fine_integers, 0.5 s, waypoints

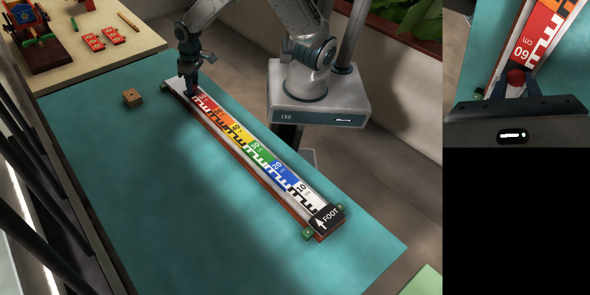R 86 -412 66, 0 -1 -100, 96 -28 0, 36. Base. Camera 998 -218 785, -65 -6 -75, -9 100 -1
8645,-41212,6552,25082,18838,-98,3565,0,0,0

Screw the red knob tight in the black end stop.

8737,-41210,6543,24383,19761,-147,5115,-1,-12,-2
